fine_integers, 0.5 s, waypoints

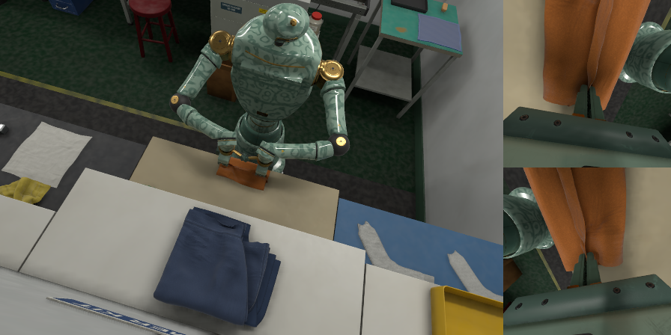R 466 -96 25, 0 0 -100, 100 0 0, 2. L 463 79 21, -1 1 -100, -100 0 1, 3. Base. Camera 1065 72 1198, -46 -3 -89, -26 96 10
46564,-9570,2519,22148,22249,3,243,46298,7860,2085,22185,-22231,-160,266,0,0,0

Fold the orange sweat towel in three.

46504,-9574,2377,22150,22254,-3,247,46280,7864,1692,22183,-22234,-157,283,-2,0,0
